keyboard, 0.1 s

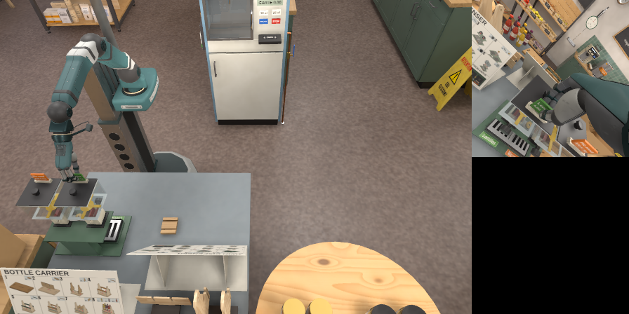R -642 899 695, -5 100 -3, -2 -3 -100, 14, tips 15 32 125, 24 61 125, 7 61 125. Base. Camera 2067, -4 76 64, 100 5 0

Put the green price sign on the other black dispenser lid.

> a5 r10 w10 e1
